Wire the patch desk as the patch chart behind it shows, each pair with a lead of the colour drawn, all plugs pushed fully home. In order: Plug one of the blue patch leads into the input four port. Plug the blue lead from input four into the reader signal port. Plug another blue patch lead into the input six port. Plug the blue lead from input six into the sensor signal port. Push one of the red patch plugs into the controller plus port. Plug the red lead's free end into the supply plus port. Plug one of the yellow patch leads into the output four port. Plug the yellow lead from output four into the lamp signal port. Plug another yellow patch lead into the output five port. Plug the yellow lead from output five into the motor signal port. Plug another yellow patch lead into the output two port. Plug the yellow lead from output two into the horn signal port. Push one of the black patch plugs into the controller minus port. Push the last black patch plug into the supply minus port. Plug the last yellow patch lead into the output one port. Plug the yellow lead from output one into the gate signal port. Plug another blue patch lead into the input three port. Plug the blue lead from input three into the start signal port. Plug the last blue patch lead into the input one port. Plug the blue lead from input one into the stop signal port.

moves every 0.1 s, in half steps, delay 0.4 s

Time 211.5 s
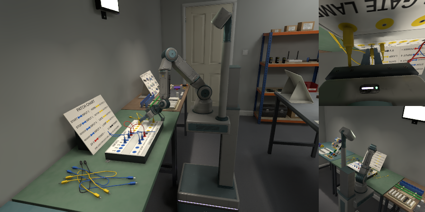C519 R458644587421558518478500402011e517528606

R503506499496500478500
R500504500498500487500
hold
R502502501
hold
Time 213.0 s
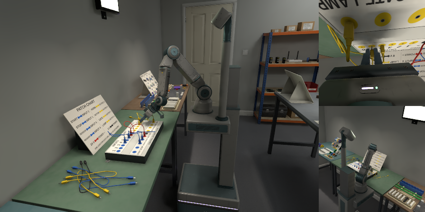C519 R458645587431570516477500403012e521524608

R503504499498500499500
hold
R502502501
hold
hold
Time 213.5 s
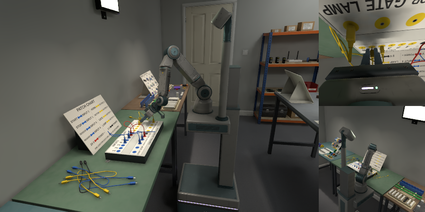C519 R460645586431570516477500403011e521524608

R502502501501500498490
R501502498
hold
R501506498
R500508500
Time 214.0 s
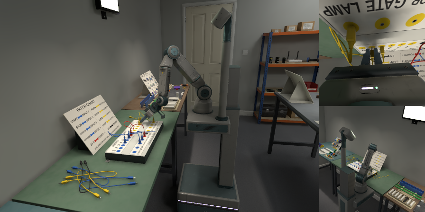C519 R460645586431570516477500403011e521524608

R500510500
R500508500
R500510500
hold
hold
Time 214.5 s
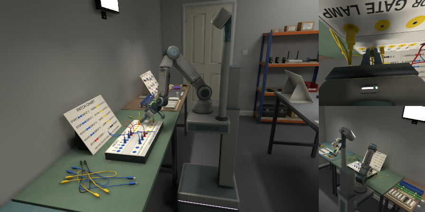C519 R460646586431570516477500403011e520525608

R500506500499500497514
R500502500499500497506
R495496502
R488486501
R490488502
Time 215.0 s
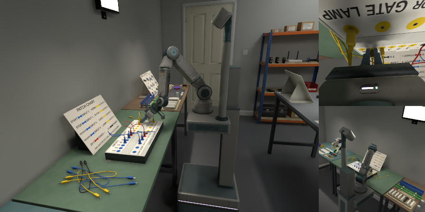C519 R460647586431570516477500403012e520526608

hold
hold
R502500501500500500483
hold
hold
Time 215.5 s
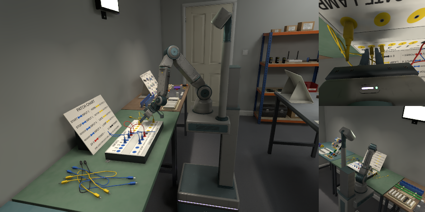C519 R458645587431571516477500403017e521524609

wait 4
R500502500
R500504500
R500510500
R500514500
R500518500
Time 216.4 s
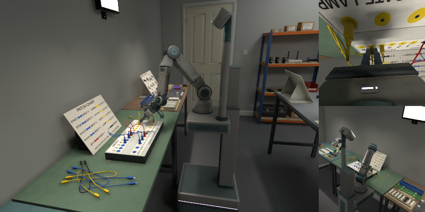C519 R458645587431571516477500403011e521524609

R500518500
R500520500
hold
R498502499499500497500
hold
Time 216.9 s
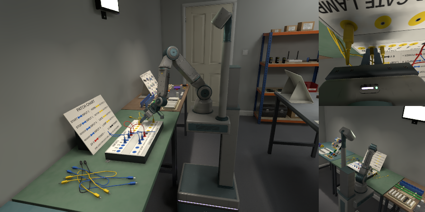C519 R458646587430570516477500403011e519526608

hold
hold
hold
hold
R500502500498500499514
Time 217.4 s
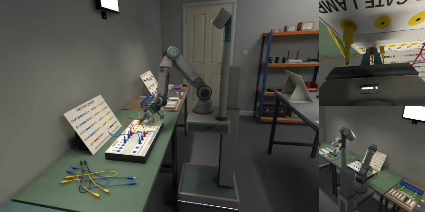C519 R458646587431570516477500403011e520526608

R500502500498500499510
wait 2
R501496498
R503492499
R507484499
R511472497
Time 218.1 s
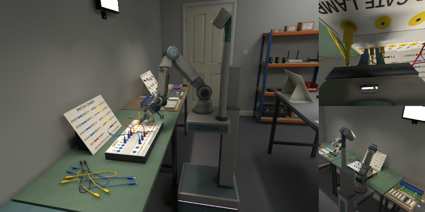C519 R458646587431571516477500403021e519526609

R514462496
R518454496
R517452498502498501506
R509450500503498504500
R494452511510496507500
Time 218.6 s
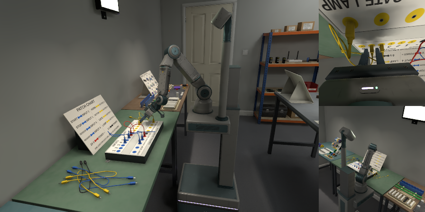C519 R460642586431571516477499403021e525521609

R481454533523488508500
R470464552538480504500
R467480559548472498500
R468492556556468493500
R470500552557466491500
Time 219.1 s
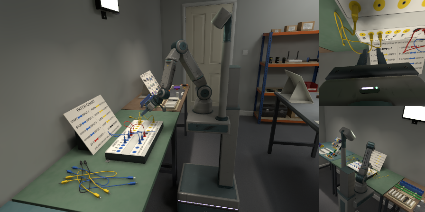C519 R461629587428567517480504402027e537514609

R473504551556466489500
R473506551557466487500
R471506550557466487500
R471506550555468486500
R473506551556468484500
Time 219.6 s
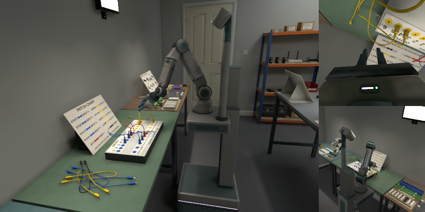C519 R453625602424560526509549413027e535515610

R473506551557466482500
R471506550555466481500e482510495
R474506550553468481500
R473506547553468481500
R475506548553468481500
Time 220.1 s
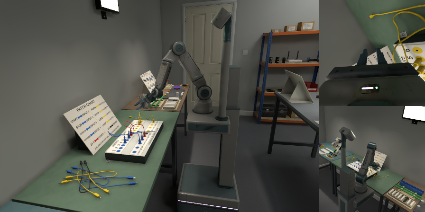C519 R445627616423555532540581457027e530518611

R475508548554468479500
R475510548554468479500
R474514545553468476500
R474518545554468474500
R478524542553468472500
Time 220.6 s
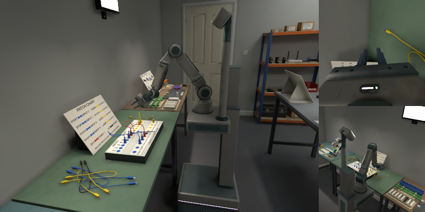C519 R438629629422552536560579514027e525521610

R480532537552468471500e467528481
R482540529549466471500e465534477
R489550521547466471500
R493560517540472471500
R496568507526480477500e460544495
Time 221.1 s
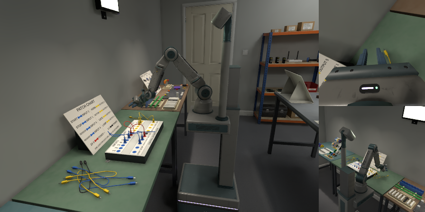C519 R431634641424552538562543565027e517527608

R499566502513490484500e465538511
R501546503505496494500
R502526501
R501512498500500500500
hold
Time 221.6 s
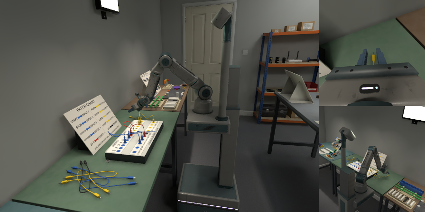C519 R429649645428558538548502588027e507539605

hold
hold
R500500500500502500500
R500504500500508500500
R499508497500512500500
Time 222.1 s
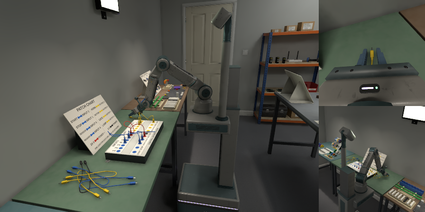C519 R429655645428558538547500588027e505541606

R499512497
R500512500
R501510503
R500512500
R501512498
R500512500
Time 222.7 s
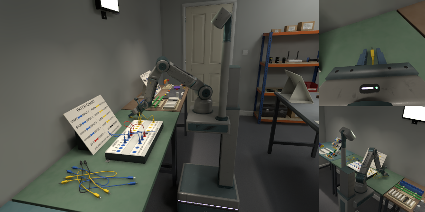C519 R429657645431558543552500585027e503543602

R500510500
R500510500
R500500500
hold
hold
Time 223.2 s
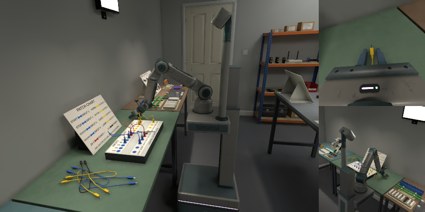C519 R429659645431558543552500585027e502546603

hold
hold
hold
R500500500500500500473
hold
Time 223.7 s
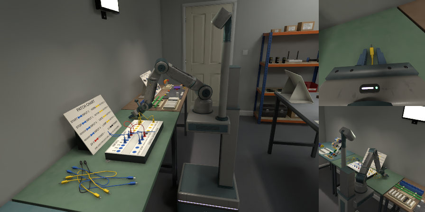C519 R429659645431558543552500585027e502545603

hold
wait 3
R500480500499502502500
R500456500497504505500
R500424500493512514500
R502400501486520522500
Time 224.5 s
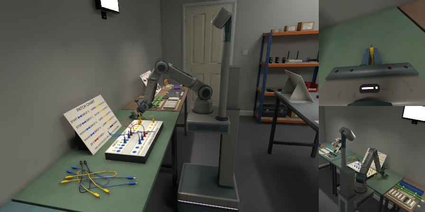C519 R429659645431558543552500585011e502545603

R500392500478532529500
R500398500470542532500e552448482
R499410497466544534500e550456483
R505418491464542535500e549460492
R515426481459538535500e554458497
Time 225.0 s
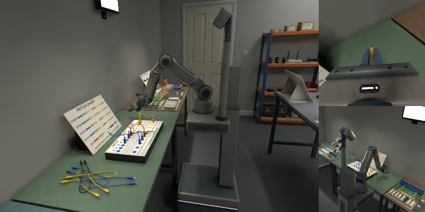C519 R429639645429552547563517575011e513532603

R521432464455536533500
R531450449452536531500
R538468436449534528500
R542484429447532524500
R543496428446530521500
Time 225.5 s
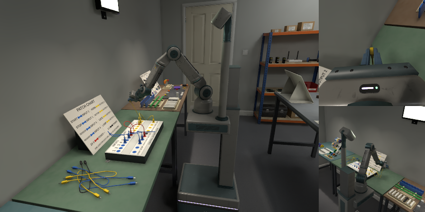C519 R432617641433549555572560534011e527521600

R543502428446530521500
R544504428446532521500
R544504428445532519500
R542504429444530516500
R540504433445530514500
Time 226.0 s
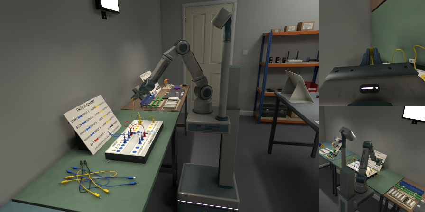C519 R443613622436560548557579477011e540513600

R540504433445532514500
R542504429442534512500
R543504428441534510500
R543502430443534509500
R542502429444534507500
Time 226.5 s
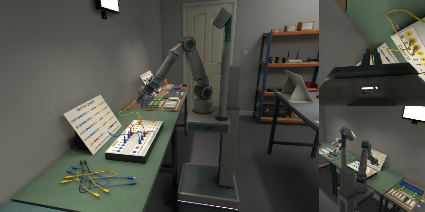C519 R453613605438570535533564431011e548510601

R544506426444534504500
R546508425443536502500
R549520420450536501500
R551536416462530498500
R541558431486518497500
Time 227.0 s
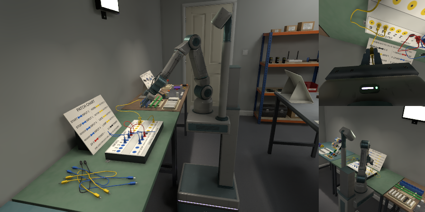C519 R466615584439578513498514401011e558507602

R525572457506506497500
R512576477518500496500
R505568491518496496500
R503552499
R501536503
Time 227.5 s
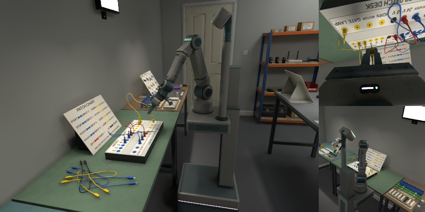C519 R477626565442581507476491403011e554509594

R501524503500500500500
R500514500
hold
hold
hold
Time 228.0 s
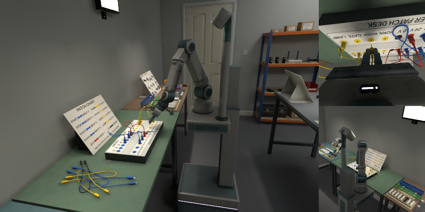C519 R477639564443581513477499403011e544515585

hold
hold
hold
hold
R500504500
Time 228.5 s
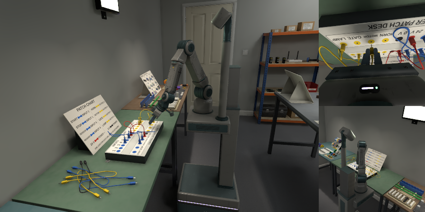C519 R477640564443581513477500403011e544515584

R502508501
R502510501
R500510500
R500512500
R500512500
R502510501
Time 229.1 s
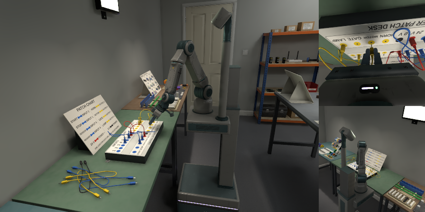C519 R478641564443581513477499403011e543516584

R502512501
R500514500
R500514500
R500514500
R500518500501500498500
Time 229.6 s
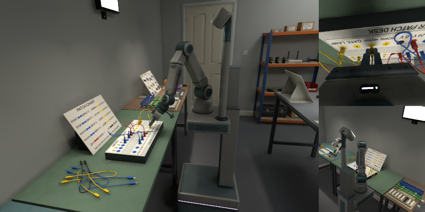C519 R478644564443581513477499403011e541518582

R500520500
R502518501
R502524501
R498502499501500498500
R500502500
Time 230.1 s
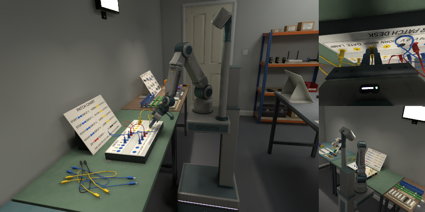C519 R477646564442581513477500403011e539519581

R500502500499500497500
hold
hold
hold
R500502500499500497515
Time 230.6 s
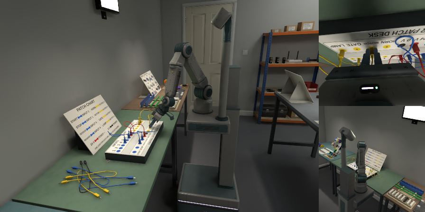C519 R477646564442581514477500403011e539519581

R502502501499500497510
hold
hold
R500496500
R502492501
R504484500
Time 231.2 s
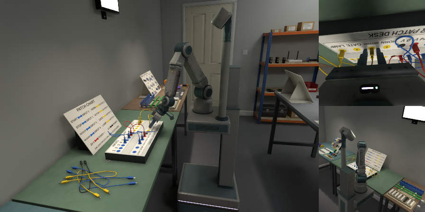C519 R478646564443581513477500403021e539519581

R508472497
R511462497
R514454496
R513450498
R507452499
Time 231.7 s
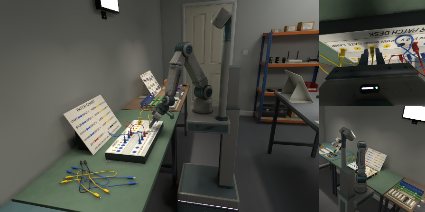C519 R478644564443581513477500403021e542517583

R504452502500500496500
R499442506497500485500
R499434515493500474500
R499434524493500467500
R499440531492500464500
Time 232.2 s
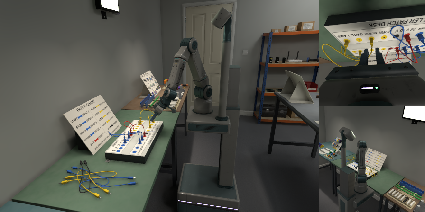C519 R481631564444582513477500403021e552510591

R501442537491500461500
R503438551490500454500
R502432564489500449500
R502438564488500458500
R503450558493500474500
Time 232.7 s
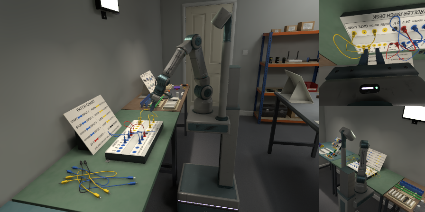C519 R481615569467594508477500403021e559506604

R503466542
R501480528
R501492514501500498500
hold
hold
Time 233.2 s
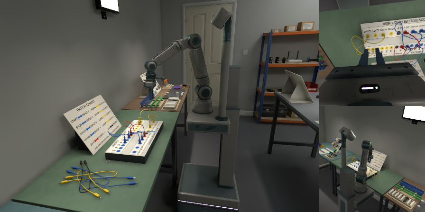C519 R482599584499600500477500403021e560506609

hold
hold
B500500503
B499500509
R500498500 B497500517
